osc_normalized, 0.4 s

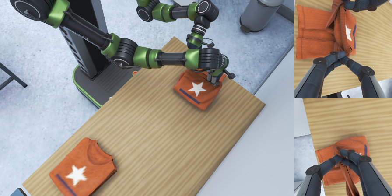R 687 132 132, 23 -2 -97, -8 -100 0, 0, tips 0 -10 144, 12 1 147, -12 2 145. L 549 133 133, 30 -35 -89, 1 -93 37, 0, tips 0 3 145, 12 -3 147, -12 -8 146. Base. Camera 748 -410 1102, -23 26 -94, 74 67 1

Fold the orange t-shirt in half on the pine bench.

[-0.008, 0.089, -0.097, -0.019, -0.041, -0.042, 1.00, 0.000, 0.000, 0.000, 0.000, 0.000, 0.000, 0.000, 0.000, 0.000, -0.007, 0.094, -0.095, -0.042, 0.020, 0.016, 1.00, 0.000, 0.000, 0.000, 0.000, 0.000, 0.000, 0.000, 0.000, 0.000, 0.000, 0.000, 0.000]
